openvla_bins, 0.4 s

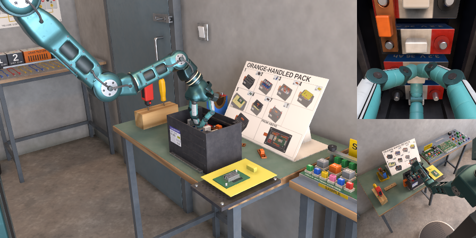R 77 16 1378, 6 93 36, -100 7 -3, 5, tips 0 -6 150, 5 3 151, -18 11 152. Base. Camera 630, -7 -93 -35

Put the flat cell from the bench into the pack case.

128 130 129 128 128 128 45 128 94 145 161 148 156 90 150 151 128 128 128
